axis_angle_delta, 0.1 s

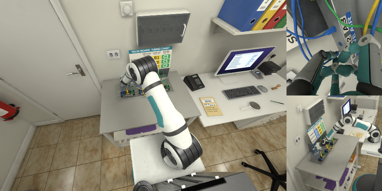R 799 192 974, 75 -1 -66, -14 98 -17, 14, tips 0 -4 144, 26 -8 108, 16 21 108, -5 14 146, 20 7 93. Base. Camera 16 174 1732, 58 -12 -81, -20 -98 0

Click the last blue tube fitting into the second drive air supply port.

position: 0.0 -1.2 -0.4; rotation: -0.62 -0.67 0.41 1.2; gripper: 1.0; thumb: 0.0 1.4 -1.1; index: 0.0 0.0 0.0; middle: 0.0 0.0 0.0; ring: 0.6 -1.6 -1.0; little: -0.1 0.0 0.1
base: 0.0 0.0 0.0
